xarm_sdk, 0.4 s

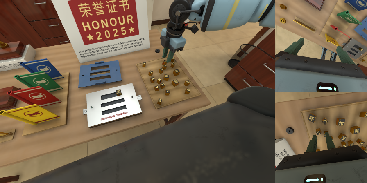R 549 -308 62, 1 0 -100, -100 -6 -1, 29. L 450 350 234, 0 0 -100, 20 -98 0, 110. Base. Head -20 58. Camera 201 -24 423, 50 -18 -85, -35 -94 0
right.set_servo_cartesian([549.0, -307.8, 62.3, -179.5, 0.1, -86.4])
right.set_gripper_position(220)
left.set_servo_cartesian([450.0, 349.8, 233.8, -179.9, -0.2, 11.6])
left.set_gripper_position(850)
base.move(0.0, 0.0, 0.0)
head.move(-20.3, 58.1)

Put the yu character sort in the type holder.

right.set_servo_cartesian([567.1, -361.5, 59.2, -179.6, 0.3, -119.9])
left.set_servo_cartesian([449.9, 349.9, 233.1, -179.8, -0.1, 11.6])
head.move(-20.2, 58.1)
